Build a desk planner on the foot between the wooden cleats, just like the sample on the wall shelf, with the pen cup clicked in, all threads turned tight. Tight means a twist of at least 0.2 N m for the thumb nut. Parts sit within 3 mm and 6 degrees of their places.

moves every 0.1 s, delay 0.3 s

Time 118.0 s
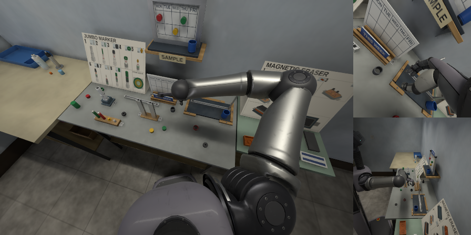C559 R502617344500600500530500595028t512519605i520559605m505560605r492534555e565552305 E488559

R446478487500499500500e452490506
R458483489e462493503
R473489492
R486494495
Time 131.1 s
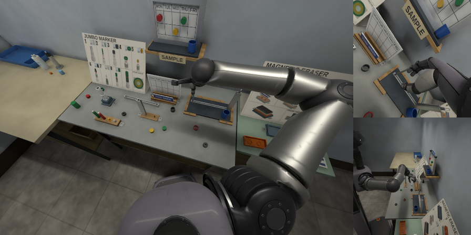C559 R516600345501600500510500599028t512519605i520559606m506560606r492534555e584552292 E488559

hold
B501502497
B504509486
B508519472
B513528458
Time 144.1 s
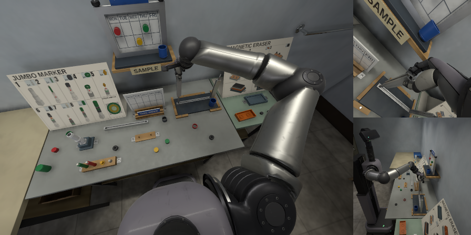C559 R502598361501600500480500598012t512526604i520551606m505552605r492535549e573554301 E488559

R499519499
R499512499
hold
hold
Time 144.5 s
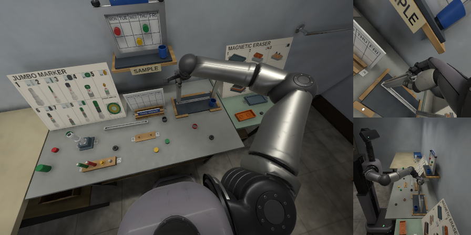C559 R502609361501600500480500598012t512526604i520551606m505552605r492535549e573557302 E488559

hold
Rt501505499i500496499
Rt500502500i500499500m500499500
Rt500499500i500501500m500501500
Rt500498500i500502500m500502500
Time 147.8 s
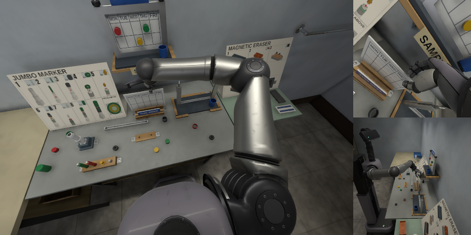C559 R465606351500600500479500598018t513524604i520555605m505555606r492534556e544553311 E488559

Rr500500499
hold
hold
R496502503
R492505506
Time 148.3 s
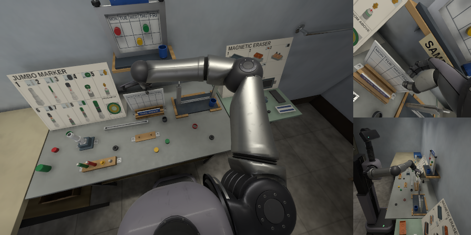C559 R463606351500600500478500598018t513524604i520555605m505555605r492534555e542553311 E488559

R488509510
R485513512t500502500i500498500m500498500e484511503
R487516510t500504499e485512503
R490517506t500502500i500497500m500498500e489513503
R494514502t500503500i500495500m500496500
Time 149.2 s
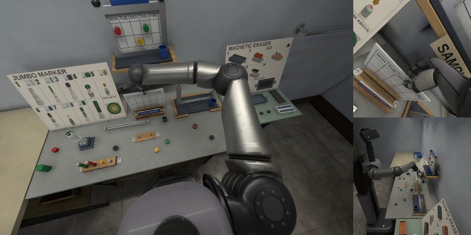C559 R458614356500600500478500598011t513527604i520550605m505551605r492534555e535558313 E488559

Rt500503500i500495500m500495500
Rt500504500m500495500
Rt500505499i499497499m500498499
Rt501511496i498495497m500497497r500500498
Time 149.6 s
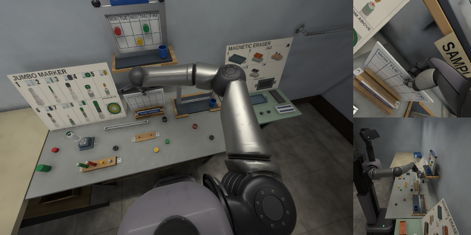C559 R457615355500600500478500598003t513530604i520545606m505546605r492534555e535558313 E488559

Rt502517493i497493496m500495496
Ri498492496r500500497
Ri498490497m499492497
Rm499492496r500500498
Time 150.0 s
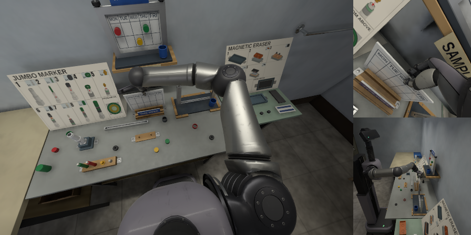C559 R457615355500600500478500598000t513532604i520544605m505544605r492534554e535558313 E488559

Ri497490496r500500498
hold
Rt502516494r500500498
R500499499
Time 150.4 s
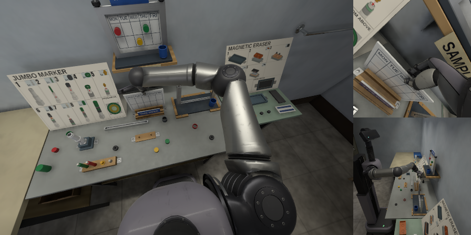C559 R457615355500600500478500598000t513532604i520544606m506544605r492534551e535558313 E488559

Rr500501498
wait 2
R500497500
R500495499r500501499
R500492499
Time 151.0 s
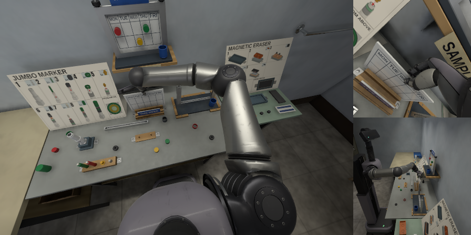C559 R458615355500600500478500598000t513532604i519543605m506544605r492535548e535558313 E488559

R501488498
R505483497
R511478495
R521472492
R531468489e534486494
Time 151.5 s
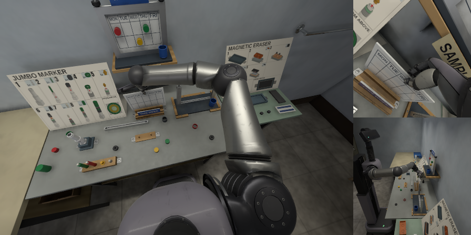C559 R458613355500600500478500598000t513532604i519543605m506544605r492536547e536557312 E488559

R541465486e544486491
R548462486e550486487
R553460489i499492497m498493497r500501499e552486483
R555459493e551488480
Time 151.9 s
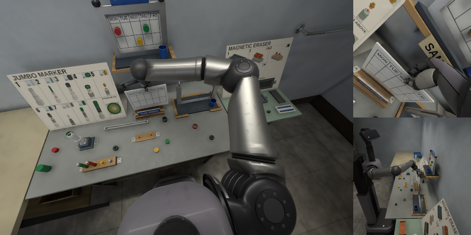C559 R464605354500600500478500598000t513532604i519543605m506544605r492536547e542553311 E488559

R555458499e548491478
R556458505e544494477
R556457509e539496477
R556457512e535498478
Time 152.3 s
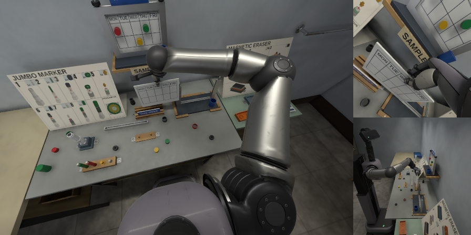C559 R480593350500600501478499598000t513532604i520544606m504544605r492536547e559549306 E488559

R555458514e530500480
R555460517
R554465521
R553469525
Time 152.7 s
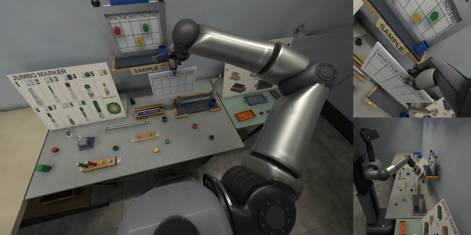C559 R501577354500600500478500598000t513532604i521544606m504544605r492537546e575547297 E488559

R547476526
R540481525
R530487519
R520491513
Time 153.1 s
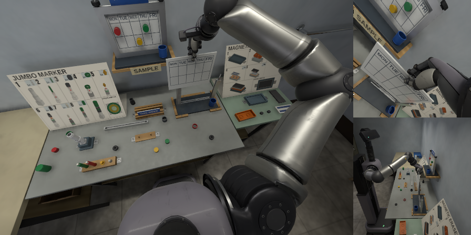C559 R519566361500600500478500598000t513532604i521544606m504544605r492537546e580547293 E488559

R511495507
hold
R500498500
hold
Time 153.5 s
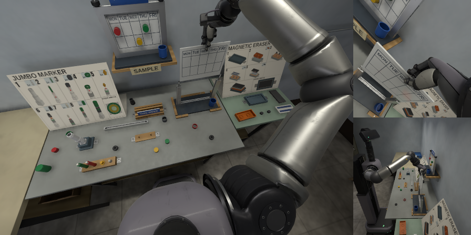C559 R529563367500600500478500598000t513532604i521544606m504544605r492537546e581547292 E488559

hold
hold
hold
hold
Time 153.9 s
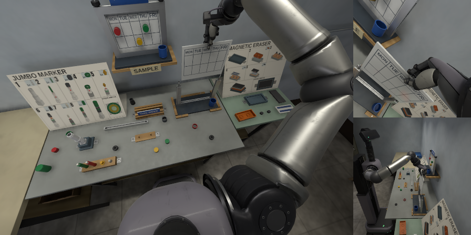C559 R530562368500600500478500598000t513532604i521544606m504544605r492537546e581547292 E488559

hold
R498498499
R497498499500500499500i497491496m501494496
R496497500500500498500
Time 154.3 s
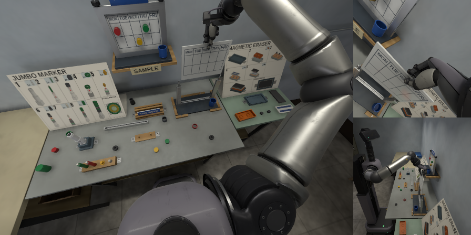C559 R530562368500600500478500598000t513532604i521544606m504544605r492537546e581547292 E488559

R495497501501501497500
R494497501501501497500e494500505
R493498501501501496500
R494501501
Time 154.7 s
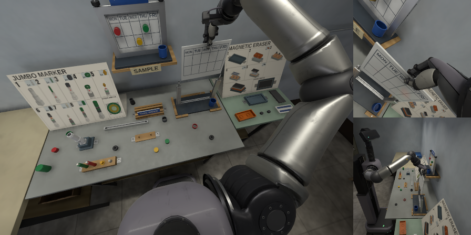C559 R529562368501600500478500598000t513532604i520543605m506544605r492537546e580546293 E488559

R495504501501500497500
R496508500
R497511499
R499513499
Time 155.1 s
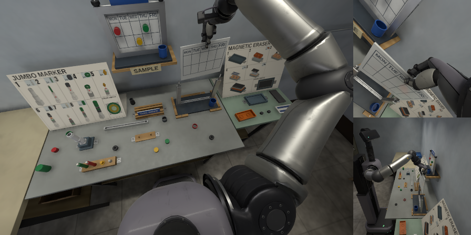C559 R528562369505600501479500598000t513532604i520543605m506544605r492537546e578546294 E488559

R500514499
R500514499
R500512499
R499509499
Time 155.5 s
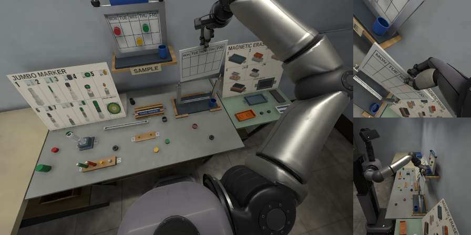C559 R527566369506600502479500598000t513532604i520543605m506544605r492537546e579547294 E488559

R499506499
hold
hold
hold
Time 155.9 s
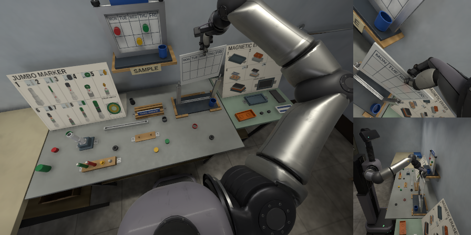C559 R528570369506600502479500598000t513532604i520543605m506544605r492537546e580548294 E488559

hold
hold
hold
R500499499500501500500
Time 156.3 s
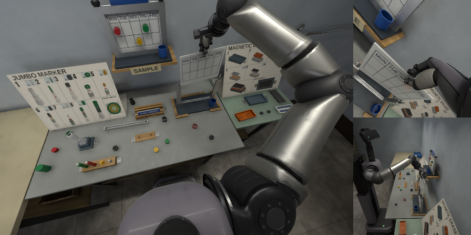C559 R528571369506600502479500598000t513532604i520543605m506544605r492537546e580549294 E488559

R500499499500502500500
R500499499500504500500
R500499498500504500500
R500499498500504500500
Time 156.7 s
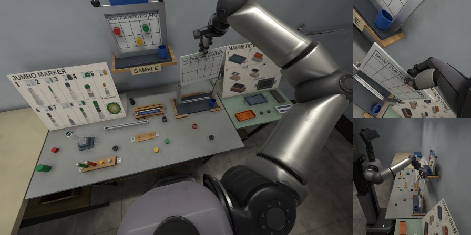C559 R528571369506600501479500598000t513532604i520543605m506544605r492537546e580549294 E488559

R500498498500503500500
hold
R499498499
R499499499500501500500
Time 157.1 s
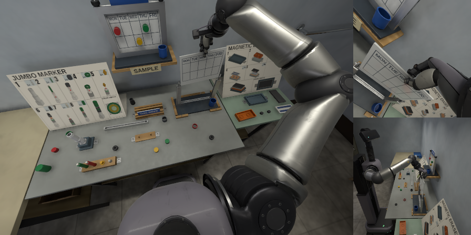C559 R528571369506600501484500599000t513532604i520543605m506544605r492537546e580548294 E488559

hold
hold
hold
Rt503516494m499493497
